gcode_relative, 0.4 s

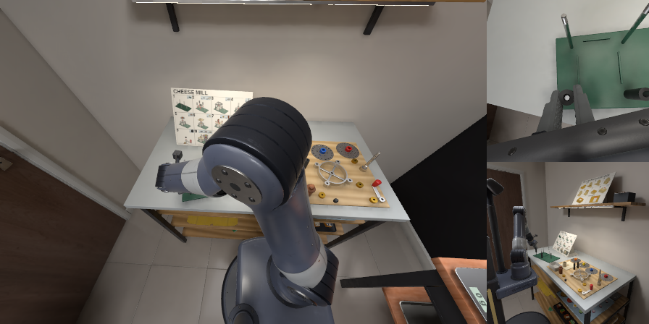R 350 405 115, 45 21 -87, 43 -90 1, 18. Base. Camera 16 157 679, 62 2 -78, 3 -100 0

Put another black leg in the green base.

G91 G1 X0.5 Y0.3 Z-41.8 A0.0 B0.0 C0.0 S0.0
